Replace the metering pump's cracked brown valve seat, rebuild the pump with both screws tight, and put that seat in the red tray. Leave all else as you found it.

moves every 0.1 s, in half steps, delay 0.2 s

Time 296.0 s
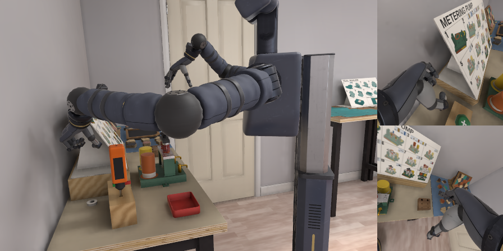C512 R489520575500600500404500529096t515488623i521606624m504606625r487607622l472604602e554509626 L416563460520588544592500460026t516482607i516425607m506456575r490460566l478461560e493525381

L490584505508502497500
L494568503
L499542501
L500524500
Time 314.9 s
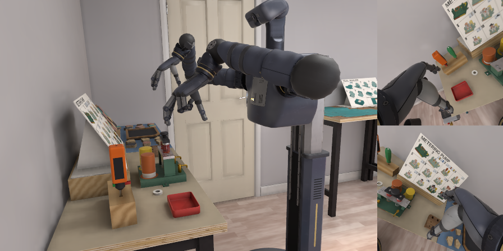C512 R476521556500600500402500478096t515488623i521606624m504606625r487607622l472604602e508509633 L496540451500600500596500528096t515512623i523395624m506394625r490460566l479461560e565510393

R497526468t500512501i500487501m500488500r500488500l500493504 L450502484500498500500t500485501i500511500m500511500
R495530463t500512500i500489500m500488500r500488500l501494503 L440504480t500487500i500507499m500512500
R495530463t500512500i500489500m500488500r500488500l501490503 L440502480t499488500i500508499m500512500
R498530463t500512500i500489500m500488500r500488500l500489502 L441502482t499494500i500509500m500506500
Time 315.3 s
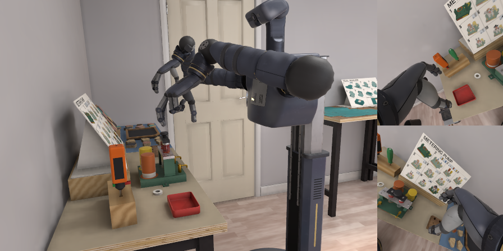C512 R476524551500600500402500478078t515500624i521592626m504594625r488594622l472596606e506510631 L488540449500600500596500529077t516499624i523408626m506406625r490460566l479461560e562511394

R498530463t500512500i500489500m500488500r500488500l500489501 L444502481500498500500t500495500i500504500m500505500
R497530465t500504500i500499500m500499500r500495500 L444500481t500499500m500501500
R497530465500498500500t500498500i500499500m500499500r500499500 L443500483499498501500t501490500i500503500m500505499r500500499l500500499e472496515
R497530462t500503500i500496500m500496500r500498500l500496500 L443502483t500499500i501500500m500501500r499500500l500501500e475492515
